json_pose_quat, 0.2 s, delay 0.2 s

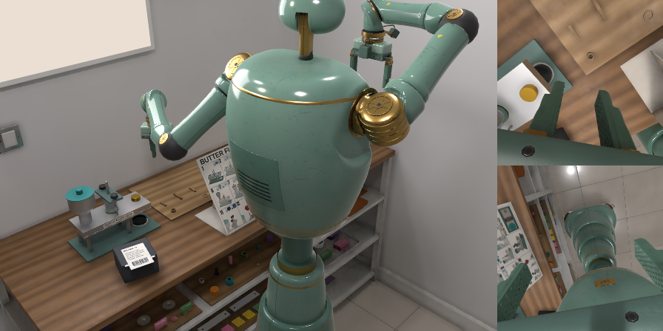R 347 26 582, 0 0 -100, 0 -100 0, 110. L -75 624 257, 0 0 -100, 66 -75 0, 34. Base. Camera -934 -829 1113, 58 65 -48, 73 -68 -3
{"right": {"position": [0.347, 0.026, 0.582], "rotation": [0.000, 1.000, 0.000, -0.001], "gripper": 0.110}, "left": {"position": [-0.075, 0.624, 0.257], "rotation": [0.002, -0.937, -0.351, 0.001], "gripper": 0.034}, "base": [0.000, 0.000, 0.000]}

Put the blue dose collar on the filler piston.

{"left": {"position": [0.034, 0.642, 0.222], "rotation": [0.001, -0.885, -0.465, 0.000]}}
